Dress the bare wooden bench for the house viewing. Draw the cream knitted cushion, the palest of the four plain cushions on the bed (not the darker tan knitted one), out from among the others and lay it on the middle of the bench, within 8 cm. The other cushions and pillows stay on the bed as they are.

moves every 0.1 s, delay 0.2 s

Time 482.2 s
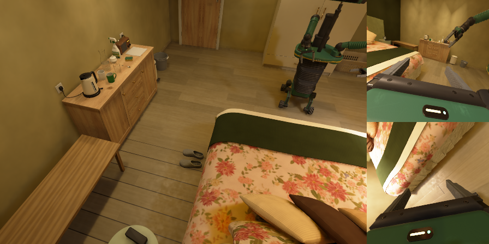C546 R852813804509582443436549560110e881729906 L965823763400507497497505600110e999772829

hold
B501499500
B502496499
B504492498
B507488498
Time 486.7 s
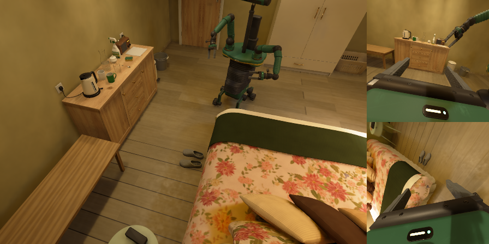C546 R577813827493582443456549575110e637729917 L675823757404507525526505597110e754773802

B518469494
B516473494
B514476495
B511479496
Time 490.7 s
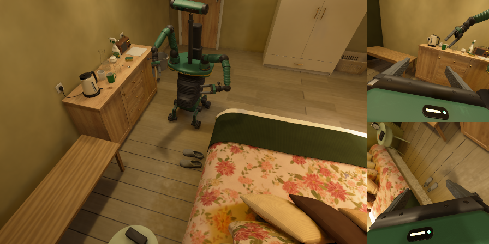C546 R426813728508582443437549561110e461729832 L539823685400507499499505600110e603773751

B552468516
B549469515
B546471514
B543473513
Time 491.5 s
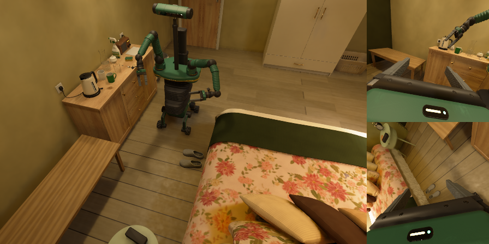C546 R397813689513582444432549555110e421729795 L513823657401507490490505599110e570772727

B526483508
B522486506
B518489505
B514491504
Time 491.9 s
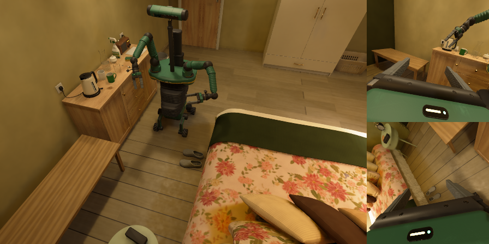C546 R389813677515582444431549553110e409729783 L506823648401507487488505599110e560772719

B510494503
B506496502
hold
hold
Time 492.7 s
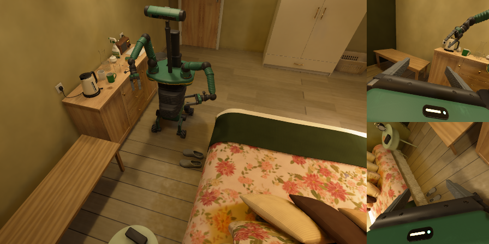C546 R385813671515582444430549552110e403729776 L503823643401507486486505599110e555772715

B529494501
B538492501
B545490501
B552489501
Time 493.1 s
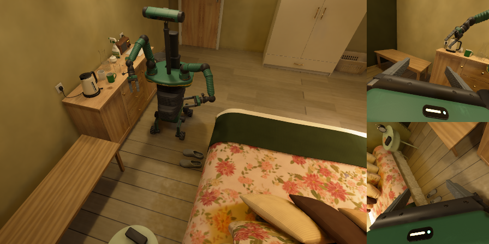C546 R381813661515582444430549552110e399729768 L498823634401507486486505599110e551772707

B558488501
B562488501
B564487501
B565486501
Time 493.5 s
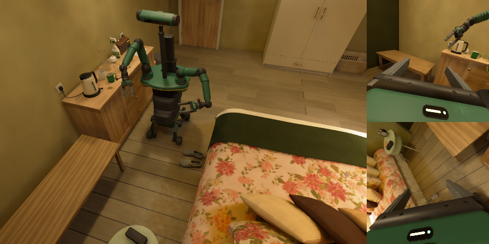C546 R370813639516582444430549552110e389729747 L488823612401507485486505599110e542772687

B565486501
B564487501
B561488501
B557488501
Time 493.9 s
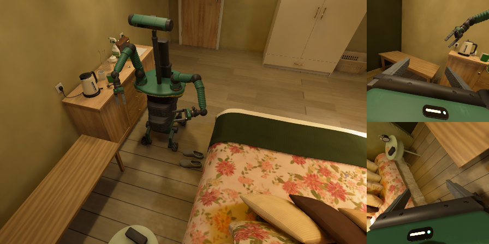C546 R359813615516582445430549552110e377729721 L477823589401507485486505599110e529772661

B552489501
B545491501
B536493501
B528494501
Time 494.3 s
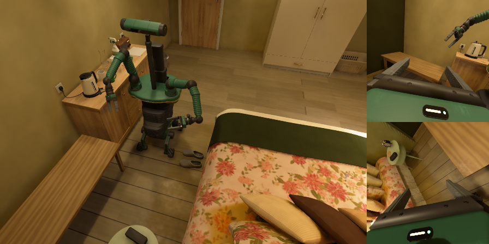C546 R348813589516582445430549552110e366729697 L465823563401507485485505599110e518772637

B519496500
B510498500
B504500501
B507500504
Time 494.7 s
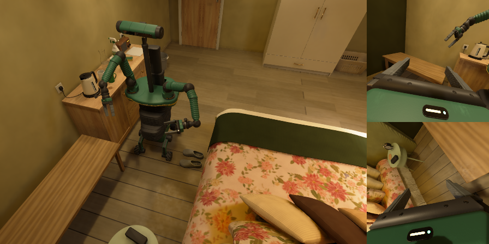C546 R343813579516582445429549551110e360729685 L461823552401507485485505599110e513772626

B514501509
B522501513
B529501517
B536502521
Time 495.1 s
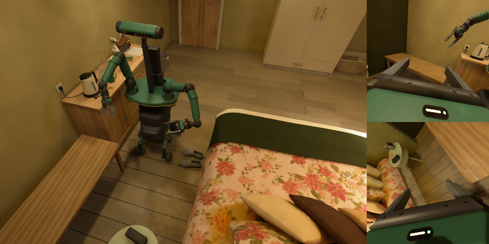C546 R344812575517581444429549550110e359729680 L463823551402507483484506598110e513772623

B543503524
B548503527
B553503531
B558504533
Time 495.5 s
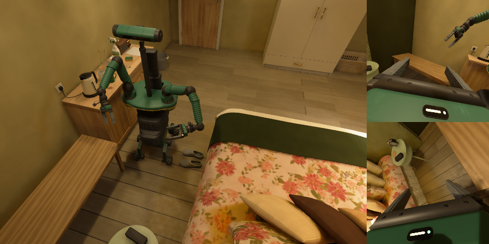C546 R349813555520582446426549546110e358729661 L469823538403507477477505597110e515773613

B562504535
B565505537
B568505539
B569505540
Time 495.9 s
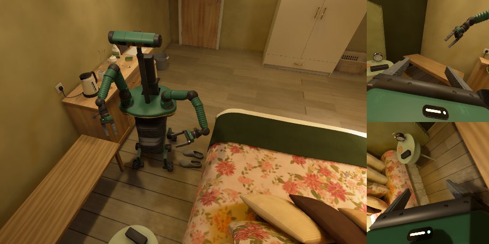C546 R363813519526582449421549537110e359729630 L483823516406507466466505594110e519773599

B570505540
B570505540
B569505539
B567505538
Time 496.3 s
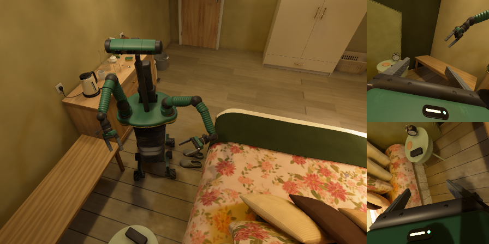C546 R379813487532582452417549528110e364729593 L499823497410507456456505590110e527772581

B565505537
B562504536
B558504533
B553503530
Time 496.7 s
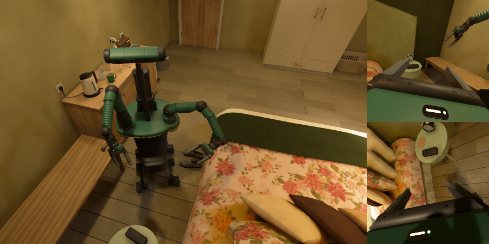C546 R403813450538582457414549517110e373729557 L521823476417507445445505583110e536772565

B548503527
B542502524
B536502521
B529502517
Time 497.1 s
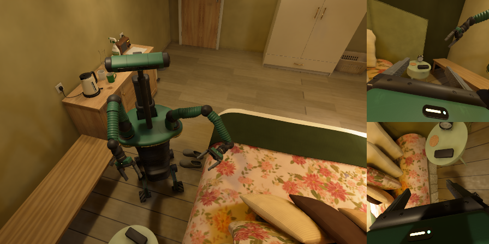C546 R421813430541582460413549510110e383729530 L536823465422507438438505579110e545772553

B522501513
B515501509
B508500504
B503499503
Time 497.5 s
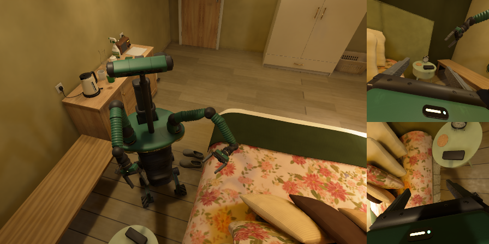C546 R433813417543582462413549505110e390729515 L547823458425507434434505575110e551772547

B503497510
B507494520
B512490529
B516487538
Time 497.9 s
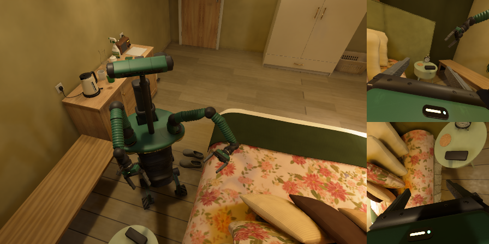C546 R437813415545582463413549502110e392729511 L549823459427507432432505573110e551772547

B520484547
B523482555
B526481562
B529479568
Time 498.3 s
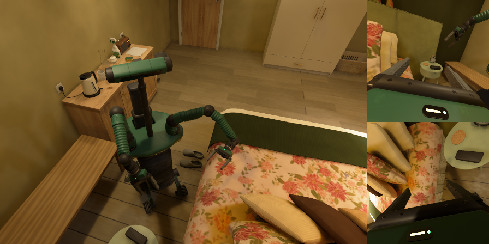C546 R453813407549582469413549491110e394729498 L558823466437507423423505564110e549772553

B531478572
B532477576
B533476578
B533475578
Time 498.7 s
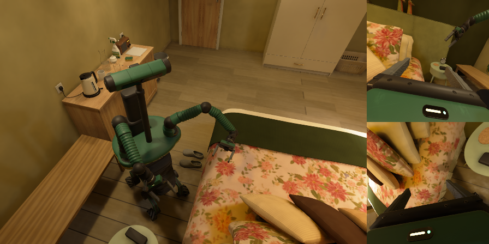C546 R481813399554582481417549473110e404729477 L571823479455507411411505546110e544772562

B533476578
B532477576
B531478573
B529479569
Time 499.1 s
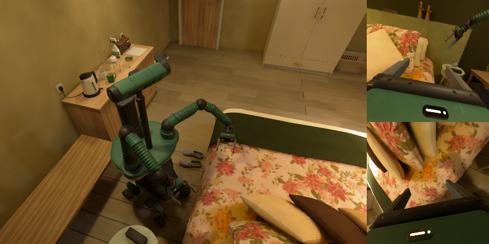C546 R513813398557582494426549454110e420729455 L582823498477507403403505523110e535772572

B527480563
B524482556
B520484549
B517487540
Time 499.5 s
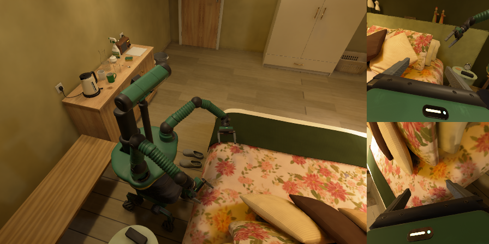C546 R541813403557582506437549440110e438729440 L587823515498507400400505503110e526772578

B513490531
B509493522
B505496512
hold
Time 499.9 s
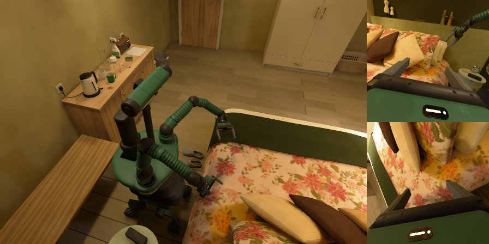C546 R555813409556582513444549433110e450729433 L589823525509507401401505491110e520772581

hold
hold
hold
hold
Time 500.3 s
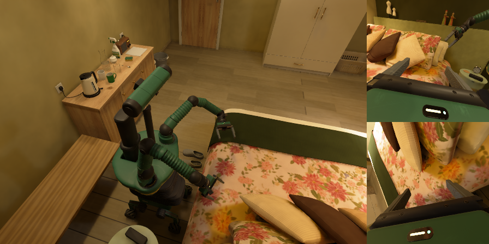C546 R557813410556582513445549432110e452729432 L589823526511507401401505490110e519772581

hold
hold
R511504494501500497500
R525510488501500493500
R537516483502500490500
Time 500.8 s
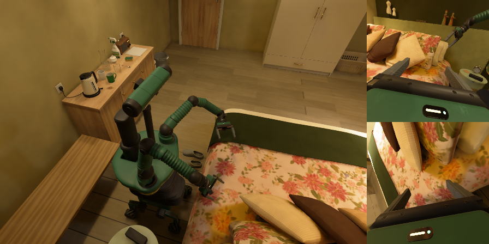C546 R557813410557581514446549432110e452729431 L589823526510507401401505490110e519773581

R543518481502499489500
R545519479502499488500
R545518479502500487500
R544518480502500487500
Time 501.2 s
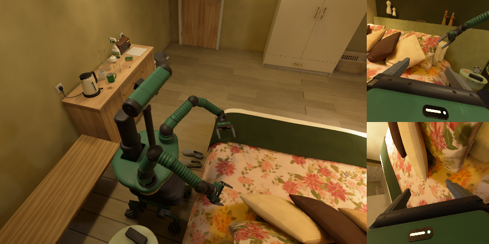C546 R574821403566573517453558433110e464733422 L589823526510507401401505490110e519772581

R542516481502500488500
R534512484501501490500
R524508488501501492500
R512503493
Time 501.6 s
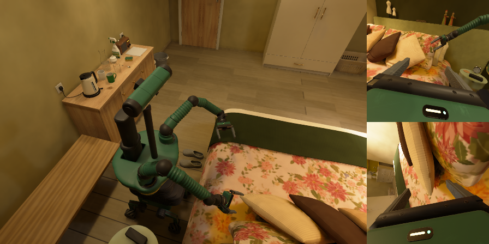C546 R593829395577561520464567435110e477745407 L589823526511507401401505490110e519772581

R503499497500500497500
hold
hold
R509506502
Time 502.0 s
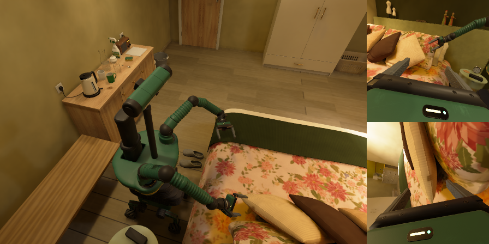C546 R598831393580557520467569436110e480750401 L589823526510507401401505490110e519772581

R520513504
R528517506
R531519507
R531519507
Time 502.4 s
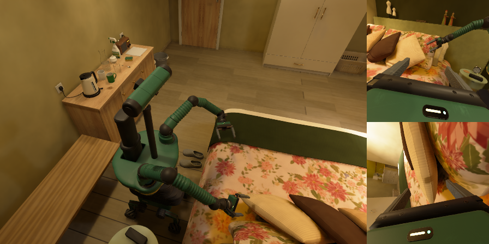C546 R603835395580556520468569436110e483754400 L589823526510507401401505490110e519772581

R531519507
R531520507499500500500
R532520506
R532519506
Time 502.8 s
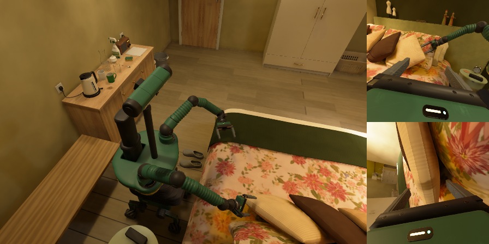C546 R617844398580556520468569436110e495765402 L589823526511507401401505490110e519772581

R530518506
R525515505
R519511505
R512506503
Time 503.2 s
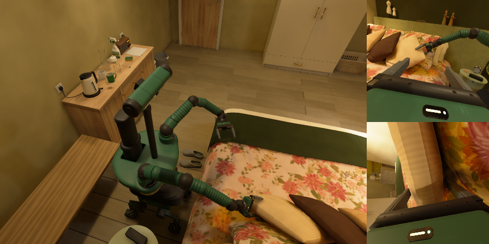C546 R630853401580557520467569435110e506780407 L589823526511507401401505490110e519772581

R507503502500501499460
R503501500500501499490
R501501500500500500490
R501500500500500500490
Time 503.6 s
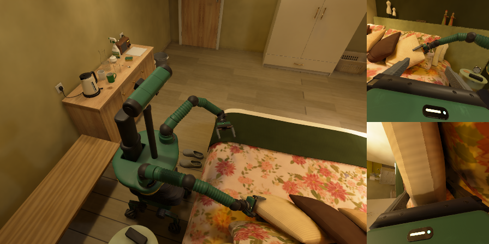C546 R635856402580557520467569435108e510789411 L589823526510507401401505490110e519772581

R500499500500500500490
R499499499500500500490
R499499499499500500490
R499499500499500500490
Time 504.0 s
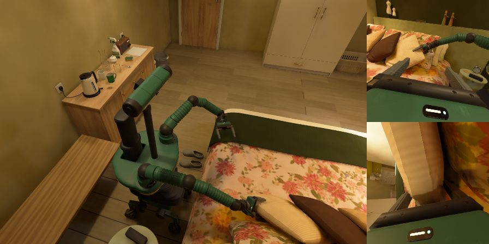C546 R636856403580556520468569435089e511790411 L589823526510507401401505490110e519772581

R499499500500500500490
R499499499500501500490
R499500499500501500490
R499499500500500500490
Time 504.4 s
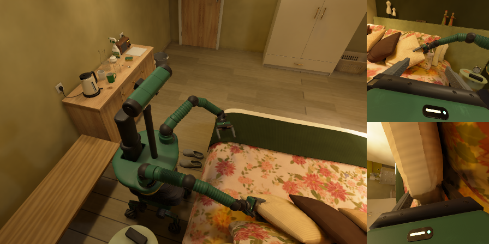C546 R636856403580556520468569435082e511790411 L589823526510507401401505490110e519772581

R497499500500500500490
R487495500500500501490
R476489501500500501490
R468485502500499501490
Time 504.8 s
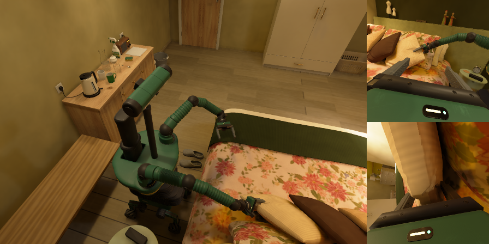C546 R635856403580556520468569435072e510789411 L589823526510507401401505490110e519772581

R463483502501499500490
R462482502501500500490
R463482502500500501490e475469489
R464483502500499501490e476472493
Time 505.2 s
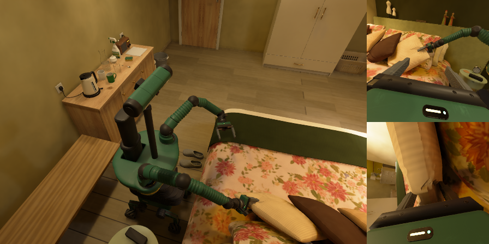C546 R624851403580556520468569435068e502775404 L589823526510507401401505490110e519772581

R465484502501499501490
R465484501501500501490
R465483501501500500490
R465481502501500500490
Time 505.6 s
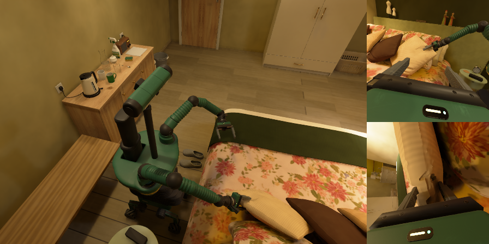C546 R608844404580557520467568435062e490762398 L589823526510507401401505490110e519772581

R466480502501500501490
R467477504502501503490
R467473504503502504500
R466464506504503506500
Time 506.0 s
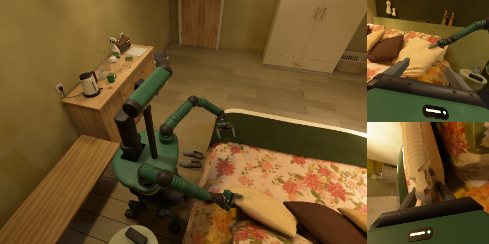C546 R594836404580557519466568435059e478752396 L589823526510507401401505490110e519772581

R466457507504505507500
R467453507505506508500
R469452507506506508500
R469451506506506508500
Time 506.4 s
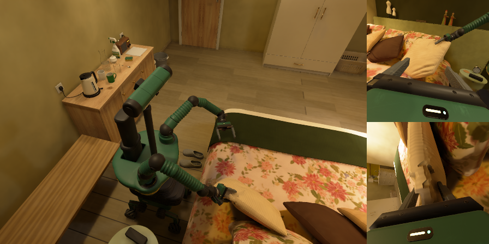C546 R580821406575563518457568441059e467738412 L589823526510507401401505490110e519772581

R469451506505506508500
R469450506505505508500
R470450506506505508500
R470450506506506508500
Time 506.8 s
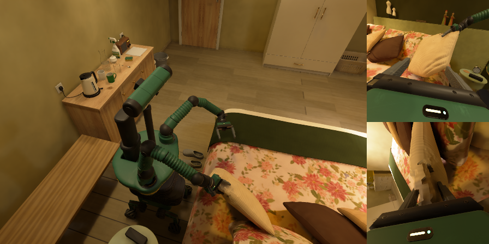C546 R567802409568571516443565450059e454730428 L589823526510507401401505490110e519773581

R470450507506506508500
R470449507505506508500
R470449506505506507500
R470451506506506506490
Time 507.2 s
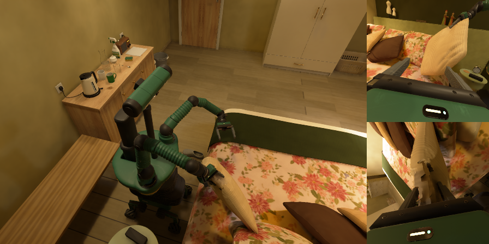C546 R554782412559579516431560460059e445728437 L589823526510507401401505490110e519772581

R472453506506505506500
R477461505504504505490
R483471503503503504490
R491483501502502501490
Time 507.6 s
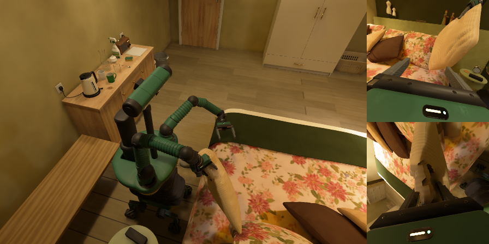C546 R543765415552584516422555469057e441728440 L589823526510507401401505490110e519773581

hold
R500496499501500499500
hold
hold
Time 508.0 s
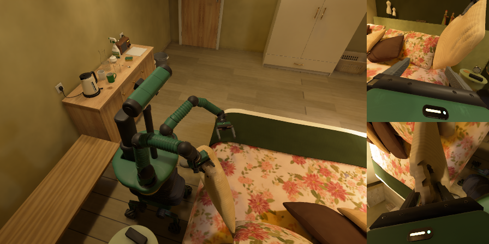C546 R539758416549586516419552473055e441728440 L589823526510507401401505490110e519773581

hold
hold
hold
R499496500
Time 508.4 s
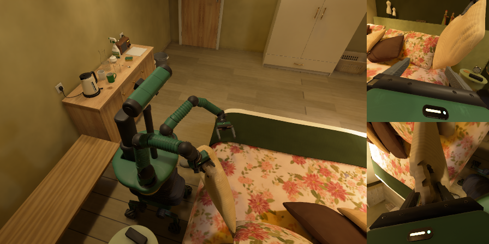C546 R539758416549586517419551473055e442728439 L589823526510507401401505490110e519772581

hold
hold
hold
R498497499
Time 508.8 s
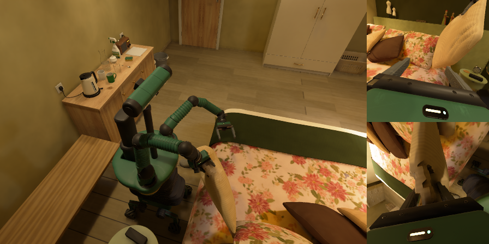C546 R540758416549586517419551473055e442728439 L589823526510507401401505490110e519772581

hold
hold
hold
hold
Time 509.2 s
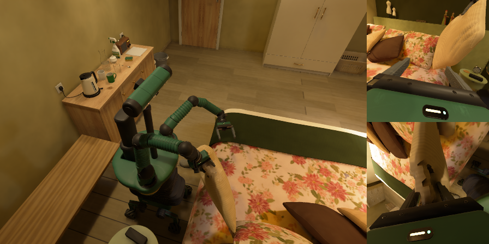C546 R540758416549586517419551473055e442728439 L589823526510507401401505490110e519772581

hold
hold
hold
hold
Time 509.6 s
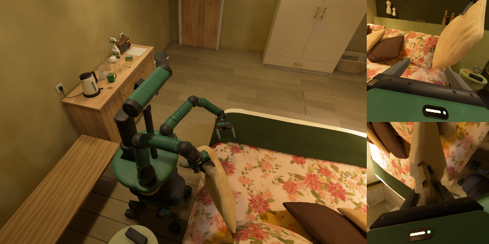C546 R540758416549586517419551473055e442728439 L589823526510507401401505490110e519772581

B499501496
B495502486
B491504474
R496496500501500498500 B488506463
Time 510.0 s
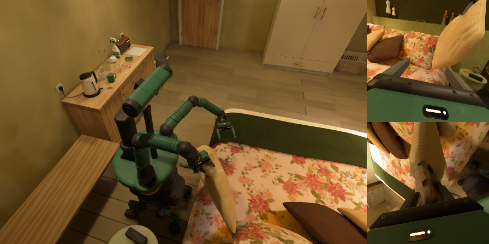C546 R539758415549586516418551473055e442728439 L589823525509507401401505491110e520772581

B484508453
R498497500500500498500 B481510443
B479511436
B477512431
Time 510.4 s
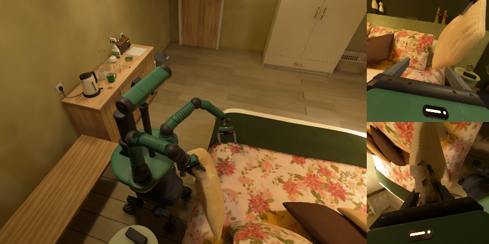C546 R526758409551585512416552482055e431728444 L588823513499507400400505501110e525773575

B476513426
B475513424
B475513424
B476513426
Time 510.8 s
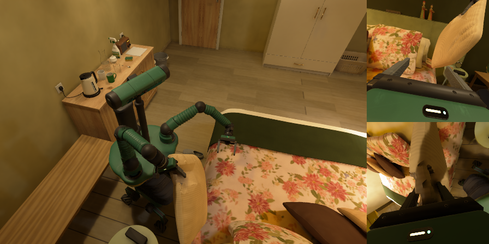C546 R495758400552585498415552503055e414728455 L580823486475507403403505525110e533773564

B477512430
B479511436
B481510443
B484508451
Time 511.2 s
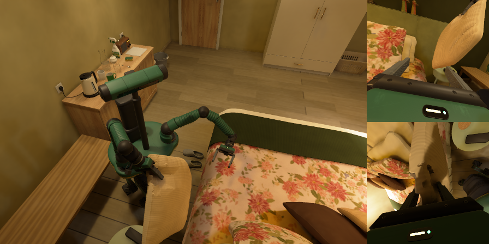C546 R465758398551585487418552521055e398728470 L567823463454507411411505546110e539773549

B487506461
B491504473
B495502485
B498501494
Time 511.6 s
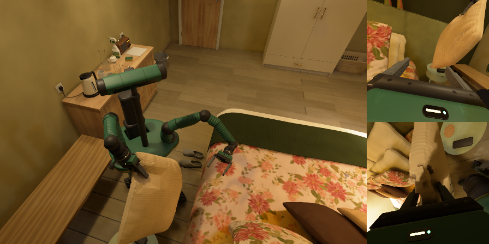C546 R448758401549585480421552532055e390728482 L558823452443507418418505557110e541773539

B500501494
B502500488
R499497501499500498500 B502500480
B502500473
